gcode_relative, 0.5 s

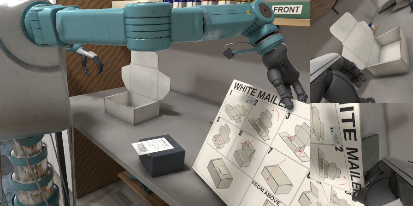R 405 -723 1079, -53 -58 -62, 84 -25 -48, 0, tips 15 40 124, 21 51 126, 2 51 125. L 405 254 973, 12 -12 -99, -70 70 -17, 35, tips 15 -22 124, 21 -72 125, 4 -72 125. Base. Camera -176 -942 1269, 60 72 -33, 77 -64 2

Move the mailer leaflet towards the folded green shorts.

T1 G91 G1 X17.3 Y-5.0 Z-14.6 A0.0 B0.0 C0.0 S0.3
T2 G91 G1 X0.0 Y0.0 Z0.0 A0.0 B0.0 C0.0 S35.5
